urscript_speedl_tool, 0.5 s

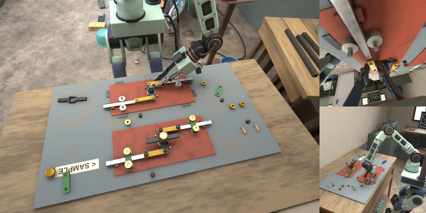R 10 569 486, -70 70 -14, 21 1 -98, 25. Base. Camera 615, 2 85 52, 100 -2 0

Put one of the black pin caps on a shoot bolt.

speedl(in_tool([0.012, 0.061, -0.157, 0.30, 0.36, 0.37]), a=5)
rq_move(203)
set_base([0.000, 0.000, 0.000])
